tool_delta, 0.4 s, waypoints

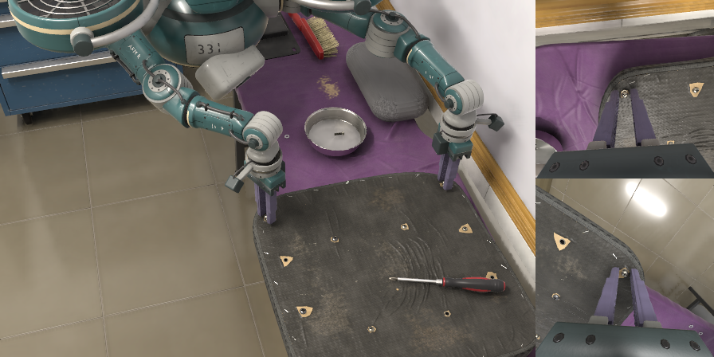R 6 1082 862, 4 100 -4, -65 5 75, 18. L 392 1082 959, 4 100 -4, 24 -5 -97, 18. Camera 1170, 1 75 66, 100 -1 0

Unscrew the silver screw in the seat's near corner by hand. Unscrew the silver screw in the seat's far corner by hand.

R500500500499500611500 L500500500499500612500
